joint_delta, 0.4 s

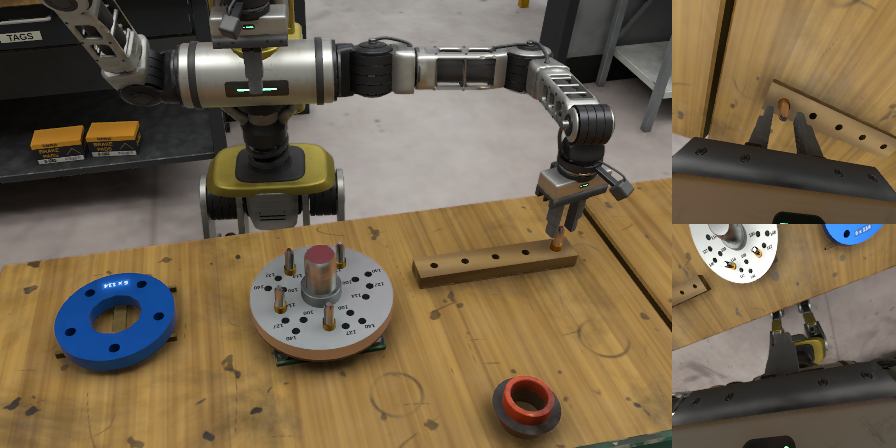R joints 148 11 -96 88 -33 98 -102, 277 13 332, 0 0 -100, 0 -100 0, 0. L joints 102 88 -92 90 -90 100 -158, 364 529 81, 0 0 -100, 34 -94 -1, 30. Torso joints 440. Camera 1223 98 841, -76 3 -65, 5 100 -1

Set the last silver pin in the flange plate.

L472506485508499457501500
